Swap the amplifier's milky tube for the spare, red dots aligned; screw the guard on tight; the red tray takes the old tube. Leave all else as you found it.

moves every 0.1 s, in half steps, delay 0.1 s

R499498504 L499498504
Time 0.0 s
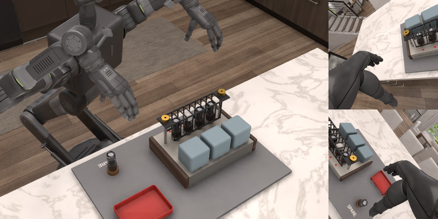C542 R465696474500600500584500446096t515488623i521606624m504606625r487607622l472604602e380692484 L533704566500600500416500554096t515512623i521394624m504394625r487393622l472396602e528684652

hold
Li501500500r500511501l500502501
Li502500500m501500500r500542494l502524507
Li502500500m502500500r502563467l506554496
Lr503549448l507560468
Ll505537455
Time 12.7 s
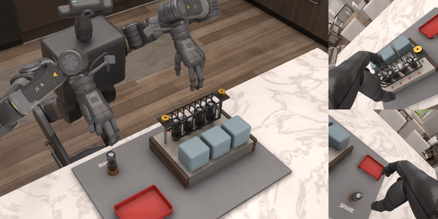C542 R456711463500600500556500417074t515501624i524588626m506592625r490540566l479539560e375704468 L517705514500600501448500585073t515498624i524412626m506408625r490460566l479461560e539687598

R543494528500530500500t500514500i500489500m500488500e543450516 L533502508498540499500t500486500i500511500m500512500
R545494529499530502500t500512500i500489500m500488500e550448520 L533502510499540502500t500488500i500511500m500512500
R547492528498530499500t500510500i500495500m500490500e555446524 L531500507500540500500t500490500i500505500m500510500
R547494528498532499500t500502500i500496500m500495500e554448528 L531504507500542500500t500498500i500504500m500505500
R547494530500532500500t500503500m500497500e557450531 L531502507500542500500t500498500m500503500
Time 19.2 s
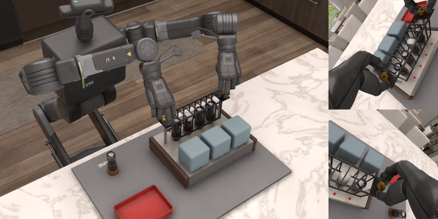C542 R499721486499600500552501415019t516529624i524563626m506562625r490540566l478539559e412679486 L547721518500600501488499599018t514469624i524438625m506435623r490460563l479461556e550710609

R497498501501378498500r500500497l501501497 L498496499500376500500t504480493i498513496m500506498r500500497l500500498
R497498501501382498500t502521493i498487495m500489495r500500497 L498496499500380500500l500500498
R497498501502384501500r500500497l500500498 L498496499500382500500r500500497l500499498e471450432
R497498501500386500500i497487495r500500497l500500498 L498496499502386501500e456426429
R497498503501392498500t501517495i497490497m499491497 L497496501503392499500t504483495i498510497m500504499l500500499e442410436
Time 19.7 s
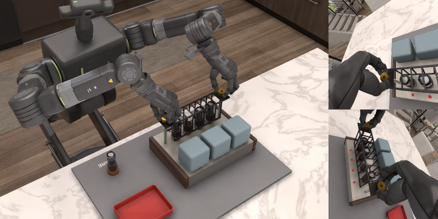C542 R499721486499600500600501499016t515530624i525562626m507561625r490540561l479540555e402696473 L547721517499600499409499541017t514469624i524439625m506436623r491460559l479460553e546699602

R497498503501424498500t500507498i499496499m500497499r500500501l500501500 L497496503503422499500t502493499i499503499m500502500r500500501e450426456
R497498503500468500500t501500500i501500500m500501500l500500501 L499496504501468498500t500501500i500499500m500499500l500501501e470456483
R497498503499530502500t500499500i501501500 L499496504500528500500i500499500e499486525
R497500503499578502500t500498500i500501500m500501500 L499498504499578502500t501502500i500499500m500498500
R497498503498606499500t500498500i500502500m500502500 L497498503499606502500t501502500i500498500m500498500
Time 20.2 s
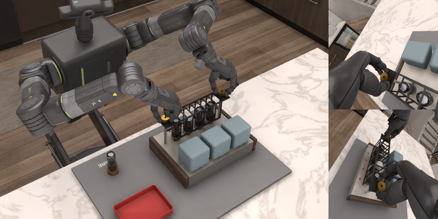C542 R499721486499600501596500527020t515529624i526564626m506564625r491540561l479540555e406702472 L547720517500600500401500514021t514472624i524437626m506434624r491460559l478461553e537685596

R497498501498614499500t500495500i499506500m500505500r500500501l501500501e483434524 L499500504500614500500t500503500i500497500m500497500
R500498500500618500500t500497500i499506499m500505499r500500502l500500502 L499498502500618500500m500500499
R500498500500620500500t500498500i499504499r500500503e531426550 L498498499500620500500t500501500m500502500
R500498500500620500500i499500500m500501500l500500502 L498498499499622502500i500498500m500502500r500500501l500500501
R498498499498618499500r500500502 L500498500497620501500t501501500i500497500m500499501r500500502l500500502
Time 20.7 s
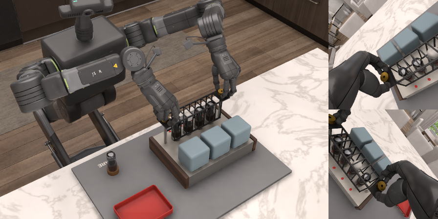C542 R499721486500600501576501435030t515525624i524570625m506570625r491540564l478540557e403686478 L547721517500600501457499590026t514474624i524434626m506433624r491460559l478461554e546696612

R498498499500620500500l500500501e581458570 L499498502497620501500m500498501l501501502
R497498501500622500500i500498499r499500502l500499502 L498498499497620501500t501499501i500502500m500498502r499500506l501500505
R497496501499620502500t500504500i500494499m500495500e595484579 L496498499498618499500t501496500i500506500m500503501e498518429
R497498503499614502500i500495500 L496498499498616499500t500495500
R495498502499584502500t500501500m500495500e573520544 L496498501498586499500t500495500i500506500m500505500l500500501
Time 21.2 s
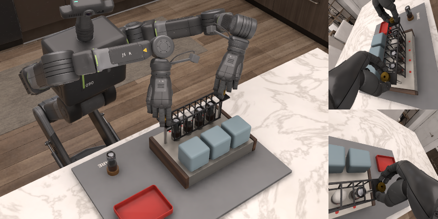C542 R499721486500600500485500401026t515526624i524566625m506567625r490540566l478539560e422677494 L547721518500600500553500584023t515473624i524435626m506434625r490460566l479461559e548706605

R495500502500542500500t500498500i500496500m500495500 L496498501500542500500t500498500i500502499m500505500
Ri500495500m500495500 Lt500501500m500505500
R497498503500498500500i500495500m500495500 L496498501501498498500t500493498i499506498m500502498r500500499
R499498504502466501500t501502500i500499500m500499500e478490490 L497498501500468500500t501484495i498509498m500504497r500500497l500500498
R499498504502426501500t501511498i499496498m500496498r500501498l501500499 L499498502500428500500t501481494m500505497l501500497
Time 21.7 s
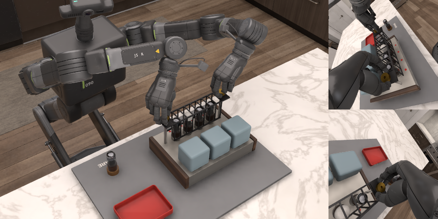C542 R499721486500600500459500409021t515525624i524561626m506561626r490540566l478539560e431679500 L547721517500600500574500567019t515472625i524439625m506438625r490460566l479461560e547706596

R497498503500396500500t502519495i498492497m499492496r500500497l501500497e417486447 L497496501500394500500r500500497e510490584
R496496501501382498500t502522493i498489496m499489495 L496496501501382498500i498509497m500506498r500500497l501499497
R496496501501380498500t501520494r500500497l501500497 L496496501500382500500t502481494i498511496m500508497r500500497
R496496501501380498500t500520494i498487496m500487495r500500497e417538429 L496496499500382500500t503479493i498512496m499509496r500500497l500500498e490462533
R496496501501382498500m500488495r500500497l501500498 L496496499500382500500t504478493i498512496m499510496r500499497l500500498
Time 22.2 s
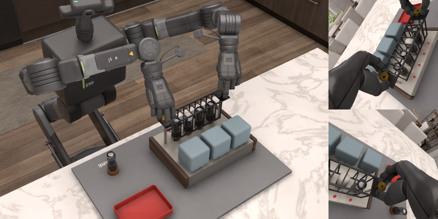C542 R499721486500600500547500412017t517529624i524561625m506561625r490540563l479539556e413679487 L547721518499600500494500600017t514470624i524439625m506437625r490460561l479460555e548703612

R496496501501382498500r500500497l500500498 L497496501500380500500l500500498
R496498501503378499500e462570448 L497496501500378500500r500499498l500499498e473446456
R496496501500382500500t499519493r500501497l500501498 L497496501500382500500r500499498l500499498
R496496501501384498500e516582468 L497496501501384498500
R496496501501386498500 L497496501502386501500t503481494i498510497m500507497r500499499l500499499e457454412
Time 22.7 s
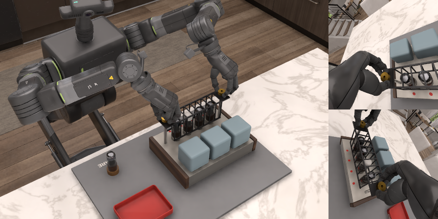C542 R499721486499600499600501492017t516530624i524561626m506562626r490540558l479540553e401693474 L547721518499600500412499548016t514470624i524439625m506438625r490459557l478459552e543691608

R496498499503410499500r500501498l500501498 L496496501502410501500r500499499e460460430
R496496499503452499500 L496496501500452500500t503480493i498511497
R496496501 Lt504482494i498510497r499499499
R496496501500498500500r500502499l500501500 Lt503485495i498509497m500506497
Lm500506498
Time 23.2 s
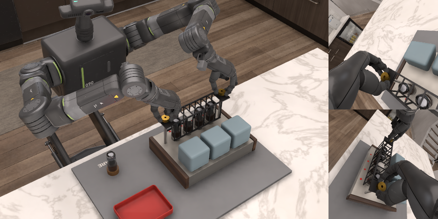C542 R499721486500600501591499541017t516529624i524561626m506561626r490541556l478541551e407704471 L547720518499600500400499499017t515470624i524438626m506438625r490457556l478458551e536683595

Rt499515496i498491497m500490496r500501500 Lt502488497i498507498m500505498
Rt500505499i499497499m500497499r500499500 Lt501496499i500502499m500502499
R496496499499506502500t500499500i500501500m500501500l500499500 L497496501500506500500t500501500i500499500m500499500e494488506
R494498498499542502500t500499500i500501500m500501500r500499500 L497498501500542500500t500501500i500499500m500499500e504492536
R496498501499582502500t500499500i500501500m500501500 L496498501500582500500t500501500i500498500m500498500
R496498501500608500500t500498500i500502500m500502500 L497498501500608500500t500502500i500498500m500498500
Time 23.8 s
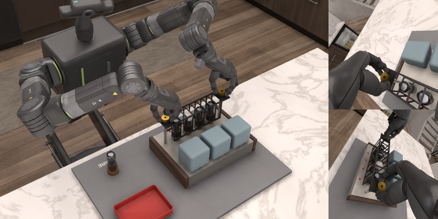C542 R499721486500600500597500526021t516528624i524563626m506564627r490541556l478541551e406703471 L547721517499600500401499516021t515472624i524437626m505436625r489457556l478458551e536682598

R497498501500616500500t500495500i500506499m500506499r500500502l501500501 L499498502498614499500t500505500i500494500m500495500r500501501l500501501
R498498499500620500500t500496500i499507499m500505498r500500504l501499504 L500498500498618499500t500504500i500494500m500495500r500501502l500500503
R500498500500620500500t500499500r499501505l500499503e534430546 L500498500499620502500i499496500m501498500r501502506l501501503
R500498500500620500500i500501500m500501500r500499505l500499505 L499498502499620502500m501500500r500501504l501503504
R500496500498618499500i500499500m500499500r500499505 L499498502497616501500l501502505
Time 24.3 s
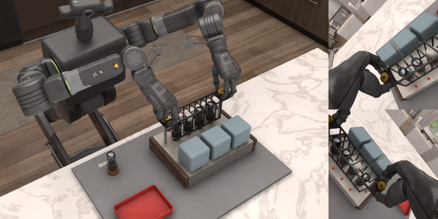C542 R499721486499600501574501433032t516524624i524571625m506571625r490541561l478540554e405689477 L547720517499600501460499592031t514476624i524430626m506430625r490459560l478459554e545694613

R497498501498616499500r500498503l501499504e581460565 L498498499498614499500i500501500r500500502l500500503e513538477
R497498501500616500500t499500500m500499500r500500503 L498498499498616499500t501499500i500502499m500501500r500500505l501500503
R496498501499616502500t499504500i500496500m500495500e586470585 L496496499498616499500t501495500i500506500m500505500
R497498501499614502500l500500501 L496500499498614499500r500500503
R497496503500582500500i500496500m500495500 L496498501498584499500t500496500i500505500m500505500
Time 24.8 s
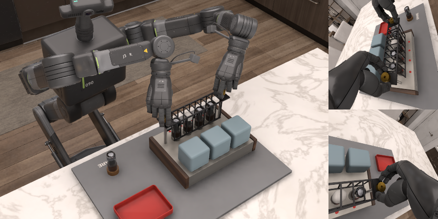C542 R499721486500600500484500401026t515526624i524568625m506567625r490540566l479539559e423679493 L547720517499600500554500584025t515473624i524434626m506434625r490460566l479461559e548704606

R497498503500542500500t501499500i500495500m500495500 L496498501500544500500t500496500i500506500m500505500
R494498500m500495500 Lt500501500i500501500m500505500
R496498501500498500500i500495500m500498500 L496496501501498498500t500494499i499504499m500502499
R497498501500466500500t500499500i500495500m500501500e475482493 L497498503501466498500t501484495i499507497m500504497r500500497l500499498e507494534
R497498501500428500500t500501500i500499500m500499500e440468478 L499498502500426500500t501479494i499509497m499506497l501500497
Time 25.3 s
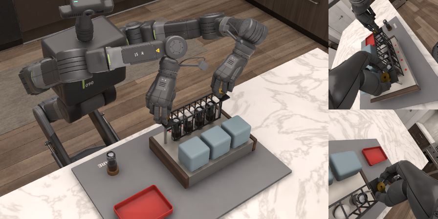C542 R499720486500600500459500409022t515525624i524561626m506562626r490540566l478539560e431679500 L547720517500600500574500567020t515472625i523437626m506438625r490460566l479461559e546704596

R495496502500398500500t501510498i499496498m500494498r500500499l500500499 L497496503500398500500t501483495i499507498m499504498r500500497l501500497
R495498502503386499500t501517496i498493497m500491497r500500497l501500497 L496496501500388500500t502484495i498509497m500506498r500500497l501500497
R497498501503384499500t501518495i498489496m500490496 L496496499500386500500t503484495i498511497m500507497r500500497e494470557
R497498501503384499500t501518494i498488496m499490495r500500497l501501497 L496496499500382500500t505481494i498512496m500509497r500500497l500500498
R497498503501384498500t501519494i498487496r500500497l501501497 L496496501500382500500t505478492i498512496m500509496r500500497l500500498
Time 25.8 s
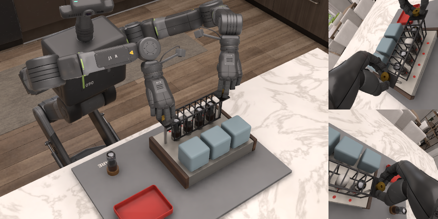C542 R499720486499600500545501411017t516529624i524562625m507560625r490540563l479539557e413677489 L547721518499600500496500600017t513470624i524438625m506439624r490460561l479461555e548701613

R497498503501380498500r500500497 L496496499500380500500l500499498e476444485
R497496503501380498500r500500497l500500498 L496496499501382498500r500499498l500499498
R497496501501382498500r500500497l500500498 L496496499503382499500t505478492r500499498
R496496501503386499500e515584465 L496496499503384499500e460448422
R496498501502388501500r499501498l500501498 L496496499503384499500t506477492r500499499l500499499
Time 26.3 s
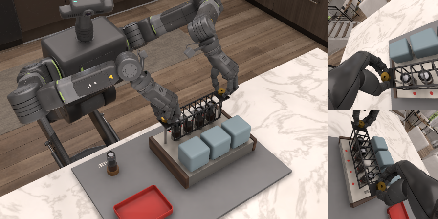C542 R499720486500600499599500490016t516530624i524562626m505560625r491540559l479540553e401692474 L547721518499600500414499550017t514470624i524438625m507439624r490459557l479460552e542688609

R496498501502406501500t500510497i499493498m500494498r500500499l500500499 L496496499501404498500t503487496i499506498m500505498
R496498501501444498500t500501500i500499500m500499500r500500501l500500501 L496496499500444500500t500499500i500501500m500501500r500500501l500500501
R495498502500498500500t500499500i500501500m500501500 L496496501500498500500t500501500i500499500m500499500r500501501l500501501e496496494
R495498502499556502500t500498500i500501500m500501500 L496496501502556501500t501501500i500498500m500498500e517510540
R497498503499594502500t500498500i499501500m500502500 L496496501502594501500t502501500i500497500m500498500
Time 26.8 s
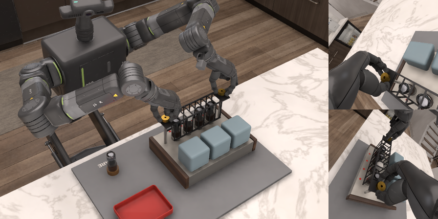C542 R499720486500600500594500534020t516529624i525564626m505562626r490540559l479540553e407703471 L547720517500600499400500507020t512472624i524437625m507437625r491459558l478460552e535682596

R497498501500612500500t500497500i499502500m500502500 L497498501500612500500t501502500i500497500m500498500
R498498499500618500500t500496500i499506499m500506499r500500502l500500502e494432528 L497500501500616500500t501504500i500495500m500496500r500500502l501500502e539554569
R498498499500620500500t499498500i500505499m501506499r500499503l500499504 L497500501499618502500m500495500l500500502
R500498500500620500500t499499500r500498503e540428553 L497498501499620502500t501501500i499497500r499499504l500501505
R499498502500618500500m501501500r500500502l500499504 L499498502497618501500t501500500r500500504
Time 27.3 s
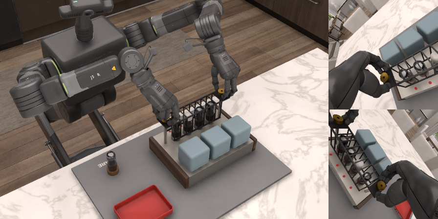C542 R498720486499600501582501442030t515525624i524570625m506570625r490540561l478539556e403689476 L547720517500600501449499586030t514476624i524431625m507431625r490459560l478460554e544692613

R498498499498618499500r500500502l500500502 L500498500497618501500r500500504l501500504
R497498501498620499500i500499500m500499500l501500502e585466569 L498498499499618502500l501500502
R498498499499620502500t500503500i500497500m500497500r500501503 L498498499500620500500t500496500i500504500m500503500r500500503l501500502
R497498501499618502500i500495500m500495500e595488579 L496498499498618499500i500505500m500504500l500500501
R497500503500602500500t500503500 L496498501498602499500t500496500i500505500m500504500
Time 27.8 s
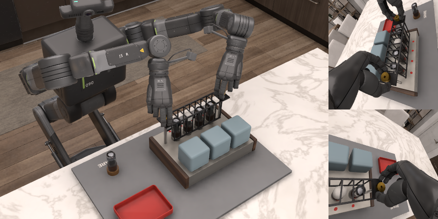C542 R499720486500600500494500400028t515526624i524568625m506568625r491540565l479539559e420679492 L547720517499600500546500589027t515474624i524433625m507432625r490459565l479461559e548703608

R497498503500562500500t500498500i500495500m500495500 L494496500498564499500t500496500i500505500m500504500
R496498501502524501500i500495500m500495500 Lt500501500i500505500m500504500
R494498500i500495500m500501500 L496498501i500501500m500505500
R495498502500486500500i500495500m500502500 L497498501501486498500m500505500
R497498503500448500500t500503500i499499499m500498499e460482481 L499498502503448499500m500505500
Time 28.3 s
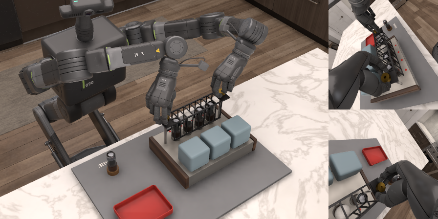C542 R499720486500600500458500409024t515524624i524562626m506564625r491540566l479539560e431679500 L547720517499600500575501566021t515474624i524437626m507439625r490459566l479461560e546704597

R497498501500410500500t501511498i498496498m500493498r499500498l500500498 L499498502502410501500t501495499i500504499m500501499
R495496502500386500500t502518496i498492497m500490497r500500497l500500497 L497496503500386500500t501489497i499507498m499504497r500500498l500500498
R495496502501382498500t502521493i498489496m499490496r500500497 L495496502498380499500t502482495i499510497m499508496r500500497l501500497
R496496501501380498500t500519494r500500497l501500497 L495496502499380497500t503478493i498512496m499512495
R496496501501380498500t499519494i498487496m499489496r500500497e423546430 L496496501500380500500r500500497l501499497e485456522
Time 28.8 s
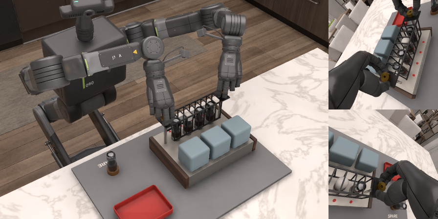C542 R499721486499600500536500407017t517529623i523561625m506561625r490540563l479539557e415678489 L548721517499600501505500600017t514471624i524438625m506439625r490459564l479461557e548703611

R496496501501380498500r500500497l501501498 L494494500500380500500i498512496r500500497
R496496501503380499500r500500497l500500498 L494494500501378498500l500500498
R496498501503380499500m500488495l500500498e474572454 L494496500501380498500r500500497l500500498e469442446
R494496500503384499500r500501497l500500498 L494496498501382498500
R494496500501386498500 L494494500501384498500t506479493r499499497l500499498
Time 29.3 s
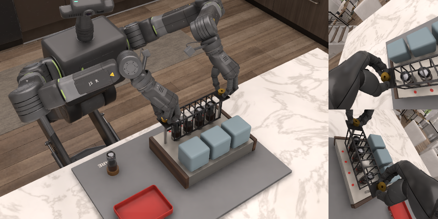C542 R499720486499600500598501482017t516529624i523561625m506561625r491540559l479540553e401692475 L548721518498600500418499557017t513471624i524439625m506440625r491459560l479460554e543691609

R496496499501394498500 L494494498501392498500e454454415
R496498499503428499500r499501499l500501499 L494494498501430498500
L494494498501470498500r500499498l500499499
hold
R494496498500500500500t499519494m500489495r500502499l500501499
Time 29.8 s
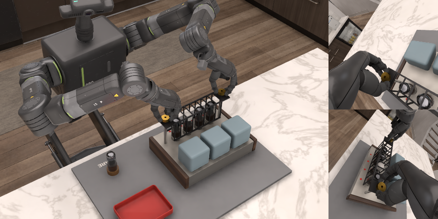C542 R499720487500600500591500541017t516529624i523560625m506561625r490541557l479541551e407702472 L547721518499600500400499500017t514471624i524439625m506440625r490458557l478459552e536683596

hold
hold
R496498499 L496498499
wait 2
L496496499
Rt499512497i499493498m499493497 Lt503487497i498508498m500506498r500499500
Rt500502500i500499500m500499500 L495496496500498500500t500498500i500501500m500501500r500500499
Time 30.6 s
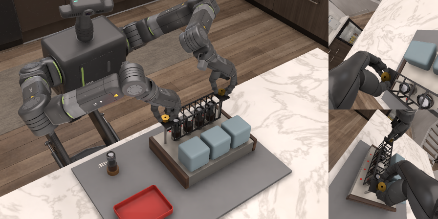C542 R499720486500600500591500541017t515529624i523560625m507561625r490543556l478542551e407703472 L547721518499600500400499500017t514471624i524439625m506440625r490458556l478458551e536683595

R494496498500514500500t500499500i500501500m500501500 L495496496500514500500t500501500i500499500m500499500r500501500
R494498498499554502500t500499500i500501500m500501500 L495496496500554500500t500501500i500499500m500499500r500501500
R494498498499592502500t500498499i500502499m500501499 L496496499498592499500t501502499i500498499m500498499
R496498501500612500500t500497499i499502499m500502499e469436516 L496496501498612499500i500498499m500498499r500499500e538540582
R497498501501616498500t500496500i499506499m500505499r500498502l500499502 L497496501498614499500t501504500i500494500m500493499r500501502l500501501
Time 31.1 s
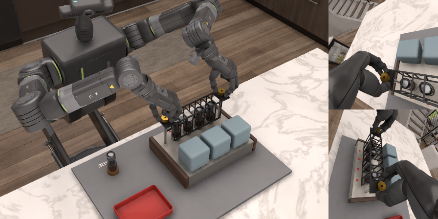C542 R499720486499600500600501501023t515527624i524564626m507565626r490543556l478542551e403699472 L547720517499600500408499540022t514474624i524437625m506436625r490459556l478458551e539686602

R497496501500618500500t500498501i499507500m500506500r500499504l500499503 L496496501498618499500t500502501m500493500r500501506l501503503
R500498500500620500500i500505500m500503500r500497504l501498506e542430554 L497498501500620500500t500501501m500496500l501502505
R502498501498620499500i501501500r500499506l500500504 L501498503497620501500l500500504
R499498502498618499500i501499500r500500504l500500502 L501498503497616501500r500500502l500500503e515540493
R497496501500618500500r500500504l500500502 L499498502497616501500r500500502
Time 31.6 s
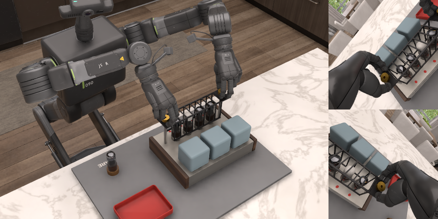C542 R499720486500600500555500416031t515524624i524571625m507570625r490540562l478540556e407682482 L547720517499600500484500599031t515476624i524431625m506430625r490459562l478460556e547698614

R496498501499618502500t500503500i500498500m500498500r500500503l501499503e592478574 L496496499498616499500t500496500i500503500m500502500r500500504l501501503
R496498501499616502500t500505500i500496500m500495500l501499503e594488577 L496498499498616499500t500495500i500506500m500504500r500500503
R497498503499606502500t500505500i500496500e590512563 L496498499498608499500t500495500m500504500
R497498503500570500500t500502500i500496500m500495500 L496498501500572500500t500495500i499506500m500504500
R497500501500532500500t500499500i500496500m500495500 L494498500501532498500t500501500m500504501
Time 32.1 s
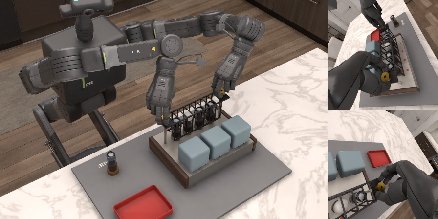C542 R499720486500600500464500407023t515527625i524566625m507565625r490541566l479539559e428677499 L547720518499600499571501571022t515472625i524436626m506434625r490460566l479462560e547704600

R496498501500506500500i500496500m500495500 Lt500501500i500501500m500504501
R495498502500492500500i500496500m500501500 L495498502501492498500m500505500
R497498503500454500500i500496500m500501500e464480487 L499498502500456500500m500506499
R497498501502416501500t501505499i499499500m500497499e431466473 L499498502501416498500t501496499i500503499m500501499
R495498502502390501500t501514497i499495498m499492498r500500498l500500498 L497496503501390498500t502487497i499507498m500504498r500500499l500499499
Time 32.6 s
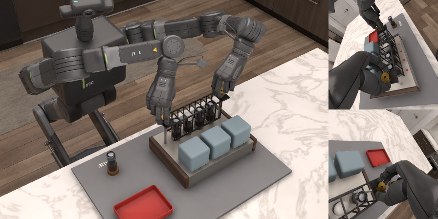C542 R499720486500600500475500403022t515526625i524562626m507564625r490541566l479539560e429678499 L547720517499600500562500578021t514474625i524437626m506439626r490460566l479462560e547704599

R495496502501384498500t502522494i498491497m499489496r500500497 L495494502500382500500t502480494i498510497m500509496r500500497l500500498
R497498501501380498500t501520494i498489496m499489495l501500497 L497496501500378500500t503477492i498512496m499514493l501500497e492466550
R497496501501382498500t500520493i498487496m500488495r500500497 L498496499500380500500r500500497l501500497
R497496501501382498500r500500497l501501497 L498496499499382497500r500500497
R497496501501382498500i498488496r500500497 L496496501499382497500t503479493m500513495r500500497l500500497e475444476
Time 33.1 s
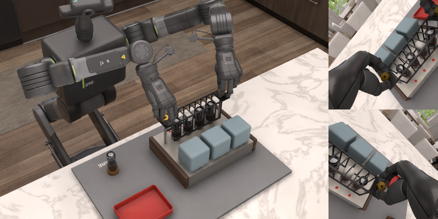C542 R499720486499600500567500426016t516530624i524562625m506562625r490540562l479539556e408679484 L547720518499600501468499595016t514470624i525439625m505439625r490460562l479461556e547698614

R497496501501380498500r500500497l500500498 L496496501501380498500r500500497
R497496501500382500500l500500498 L496494499501380498500
R497496501500384500500t501518494i498490496m499489495r500501497l500500498 L498496499501384498500i497511496r500499497l500499498e457448418
R496496501500390500500t501516495i498491497m499490496r500500498 L497494501501388498500t503482494i497509497m500510495r500500498
R496496501501422498500t500507498i499496499m500496498r499500500l500500501 L497494501501422498500t502492498i499504499m500504498r499500500l501500500
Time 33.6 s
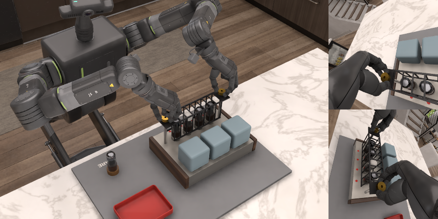C542 R499720486499600500599501517017t515530624i524561625m506561625r490541558l479540553e402697472 L547720517499600500403499525016t513470624i524440625m505439625r491459558l479460553e539685603

Rt500499500i500500501m501500500r500500502 Lt501500500i501500500m500499500r500500502l500501501
R497496503500524500500i500501500m501501500 L497496503500524500500t501501500i501499500m500499500
R497498503499574502500t499498500i500501499m500502500 L497496503500574500500t501501500i500498500m500499500r500500501e528520553
R497498503499604502500t500498500i500502499m500502500 L497496501500606500500t500502500i500497500m500498500
R497498501498614499500t500496500i500504500m500504500 L497498501500616500500t500504500i500495500m500496500l500500501
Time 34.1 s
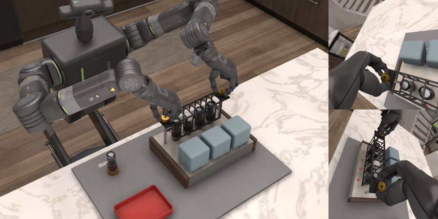C542 R499720486499600501599501510022t515528624i524564626m506565626r491541559l479540554e404700472 L547720517500600500405500531021t514473624i525438626m504437626r490460560l479461553e538684600

R500500500500616500500t500496500i499506500m500506499r500500502l500500502e504430536 L497500501499616502500t500505500i499493500m501493500r500500502l500500503e536554564
R500500500500620500500t500498500i499504500r500499504l501499503 L500500500499620502500t501502500m501495500r500500504
R500498500500620500500m500502500r500499504l501498503 L500498500497620501500i499497500l501500503
R497498501498618499500r499500504l500499502e566444564 L499500502497618501500r500500503l500499503
R498498499500618500500m500499500r499500502l500500502 L497498501497616501500m501500499l501500502e513538481
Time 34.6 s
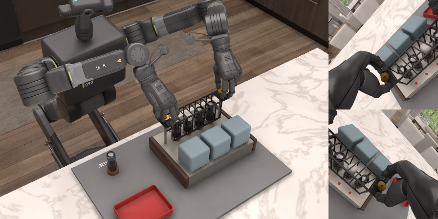C542 R499720486500600501562501422031t515524624i523570625m506571625r491540563l479538557e406683481 L547720518499600501475499597031t514476624i524430626m505430626r490460563l479461557e546696614

R497498501500616500500r500500502 L498498499498614499500r500500502l500500502
R497498501499614502500t500505500i500495500m500494500l500501502 L496496499498614499500t500495500i500506500m501505500
R497498501499614502500m500495500e596504571 L496498499498614499500
R497498503500590500500i500495500m500495500e578518550 L496498499497592501500i500506500m500505500
R495498502500550500500t500499500i500495500m500494500 L496498501500550500500t500496500i500506500m500506500
